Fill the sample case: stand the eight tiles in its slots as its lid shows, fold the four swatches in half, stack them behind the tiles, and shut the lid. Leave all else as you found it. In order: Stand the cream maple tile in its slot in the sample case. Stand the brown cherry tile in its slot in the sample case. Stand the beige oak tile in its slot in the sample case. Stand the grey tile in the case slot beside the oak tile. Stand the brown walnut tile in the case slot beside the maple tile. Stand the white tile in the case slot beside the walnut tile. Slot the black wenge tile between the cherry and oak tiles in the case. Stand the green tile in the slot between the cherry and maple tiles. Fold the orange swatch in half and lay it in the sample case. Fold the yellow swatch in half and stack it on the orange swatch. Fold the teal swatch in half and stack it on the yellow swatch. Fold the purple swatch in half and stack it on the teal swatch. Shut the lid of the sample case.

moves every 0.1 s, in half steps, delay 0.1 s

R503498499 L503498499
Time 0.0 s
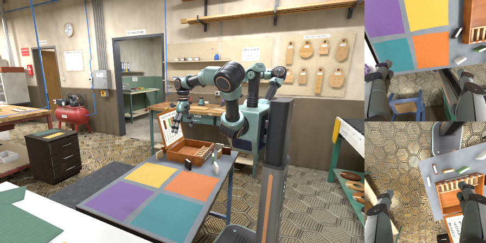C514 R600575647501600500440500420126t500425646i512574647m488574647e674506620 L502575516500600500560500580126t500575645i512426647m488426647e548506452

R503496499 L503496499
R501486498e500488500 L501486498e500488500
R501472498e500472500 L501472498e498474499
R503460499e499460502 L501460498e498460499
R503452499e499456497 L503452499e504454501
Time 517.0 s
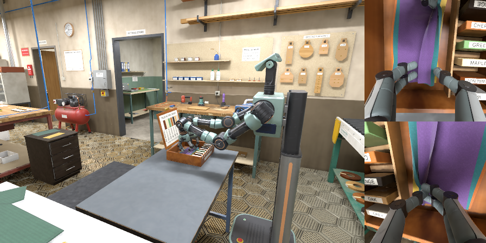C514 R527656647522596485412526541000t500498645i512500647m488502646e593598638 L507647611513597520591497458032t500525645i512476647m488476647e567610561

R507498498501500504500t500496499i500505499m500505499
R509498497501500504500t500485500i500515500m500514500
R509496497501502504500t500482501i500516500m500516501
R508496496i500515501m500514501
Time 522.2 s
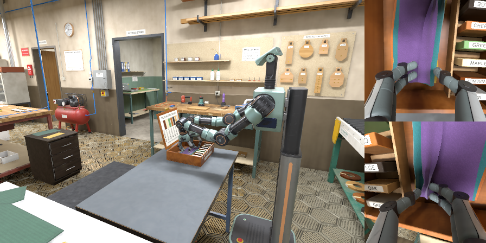C514 R531655652522596484413527541015t500483645i512516647m488516647e595592641 L507647611513597520591496458032t500525645i512476647m488476647e568602560

R492494504 L512506521478502491500t500497500i500503500m500503500
R492494504501500503500t500496501i500504500m500504500 L511508518478502491500t500498500m500502500
R495494503t500495501i500505500m500505500 L512510516480502491500t500494498i500505499m500505499
R497492501501500503500t500496500 L512508514483502495500t500499500i500501500m500501500
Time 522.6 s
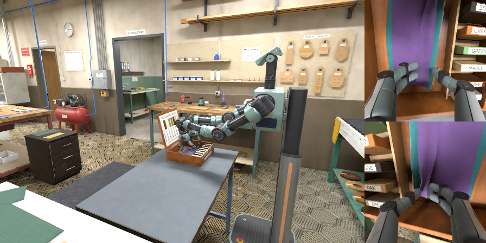C514 R529655653521596484413526541018t500482646i512517647m488517647e594590642 L509649615520598505589484458025t500522645i512479646m488479646e563592567

R498486499501500504500 L510508509489502496500
R501484496 L505510504
R504482495498502506500 L504510499498500499500t500502501
R502480494498502506500 L503510497m500499500
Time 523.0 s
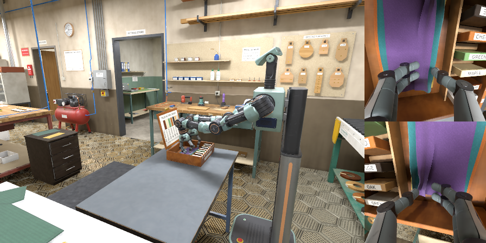C514 R528653653519597484412524541024t500479645i512521647m488521647e595591641 L511652617523597497588478458023t500521645i512480646m488480646e560587569

R504480493500500506500 L503510499
R504480495501500504500 L503508499
R506488495 L503506497
R503492499499500502500 L503506497
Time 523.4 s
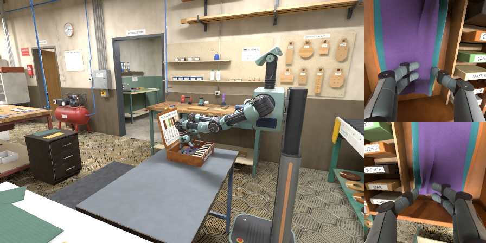C514 R528649652515597484412521542025t500479645i512521647m488521647e597594640 L511654617523597497588478458024t500522646i512480646m488480646e559585569

L503506497
R503498499 L503504497
hold
hold
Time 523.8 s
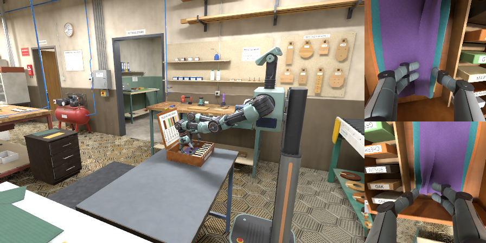C514 R528649652515598484411520542025t500479645i512521647m488521647e597595640 L511656617523597497588478458025t500522646i512480646m488480646e559585569

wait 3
L505496497
R503498499
hold
hold
L505498497499500502500
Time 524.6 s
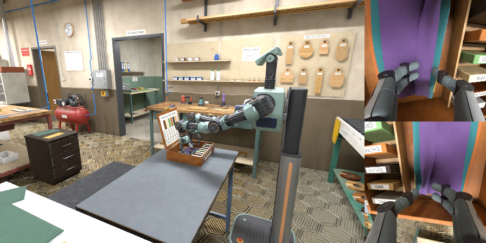C514 R528649652515598484411520542025t500479645i512521647m488521647e597595640 L511656617523597497588478458025t500522646i512480646m488480646e559585569

L505500497497502501500
L505500497497502501500
L503498497
hold
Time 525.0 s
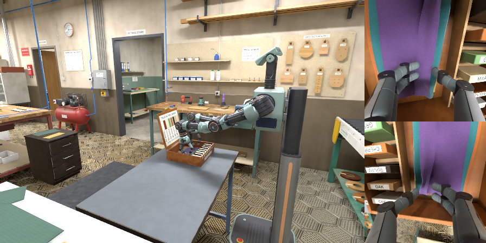C514 R528649652515598484411520542025t500479645i512521647m488521647e597595640 L511656617522597496588478458025t500522646i512480646m488480646e559585569

Lt500498500i500502500m500502500
L506498495t500496499
L508498494t500492497i500505498m500506498
L510496495t500489496i500508498m500508498
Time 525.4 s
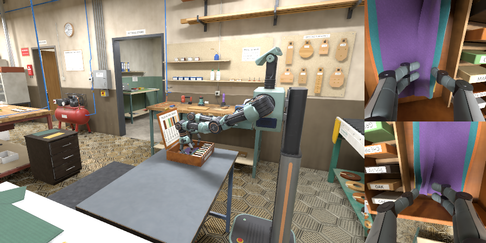C514 R528649652515598484411520542025t500479645i512521647m488521647e597595640 L511656616522597496588478458019t500518645i512482646m488482646e560587569

L509494497
L508494496t500494498i500505499m500505499
L508496496t500496499i500504499m500504499
Lt500497500
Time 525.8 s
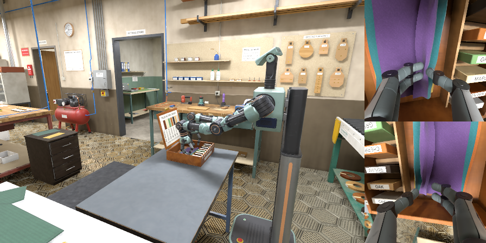C514 R528649652515598484411520542025t500479645i512521647m488521647e597595640 L512656616522597496588478458003t500509641i512489644m488489644e562589569

Lt500497500i500503500m500503500
hold
Li500502500m500502500
Lt500500501i500501501m500501501
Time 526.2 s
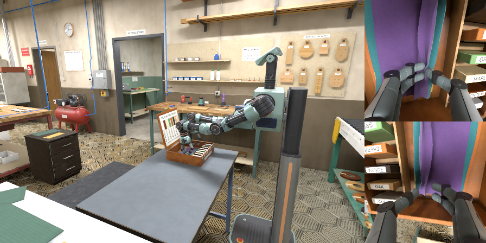C514 R528649652515598484411520542025t500479645i512521647m488521647e597595640 L512656616522597496588478458000t500507642i512492644m488491644e562589569

Lt500502502i500499501m500499501
hold
L503500497503498503500t500496499i500503499m500503499
L503500497508498507500t500494498i500505499m500505499
L506500495510500509500
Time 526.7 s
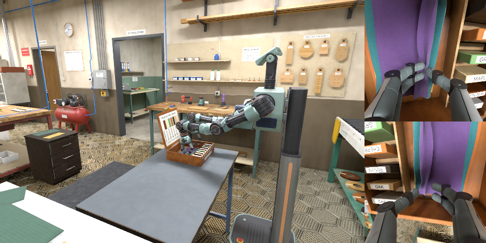C514 R528649652515598483411521542025t500479645i512521647m488521647e597595640 L512656616521598497589480458000t500507643i512492645m488492645e564592568

L506498495508500509500t500495498i500504499m500504499
Lt500494498i500504499m500504499
L503500499502500501500
L503498499503500499500m500505499
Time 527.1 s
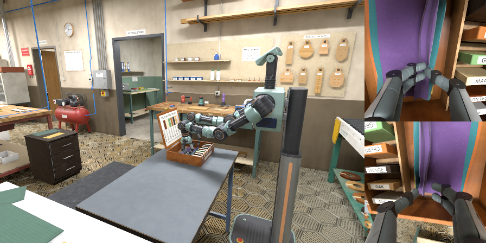C514 R529649652515598484411520542025t500479645i512521647m488521647e597594640 L513656616516599502590486458000t500506643i512494645m488493645e567597567

L501494496504498499500i500505498m500505498
L503492497505498497500t500494497
L503492497505500497500m500505498
L503490499508500496500i500505498
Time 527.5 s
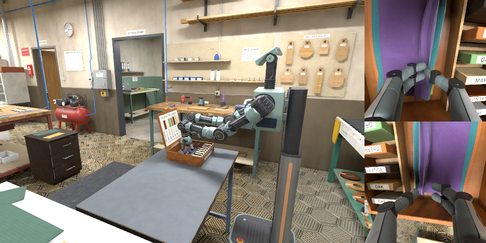C514 R528649652515598484411520542025t500479645i512521647m488521647e597595640 L513655616518598505590486458000t500506643i512494645m488493645e567598566

L503490499508500496500
L501490498507498498500
L501488498507498498500
L501488496507498498500
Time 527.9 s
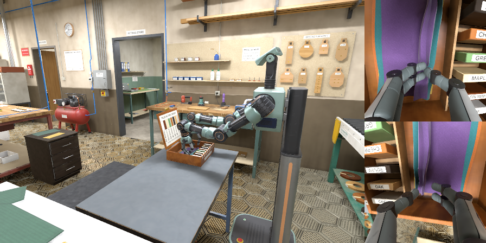C514 R528649652515598484411521542025t500479645i512521647m488521647e597595640 L513654616519598510590487458000t500506643i512494645m488493645e567599564

L503490497506500495500
L503494499503500497500
hold
hold
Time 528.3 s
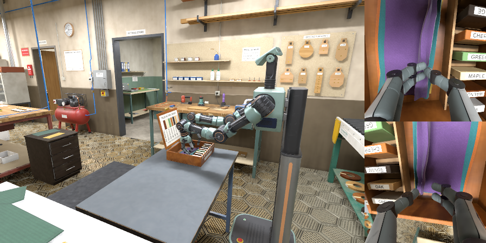C514 R528649652515598484411520542025t500479645i512521647m488521647e597595640 L513653616521597513590486458000t500506643i512494645m488493645e567599564

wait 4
L500498500
hold
hold
hold
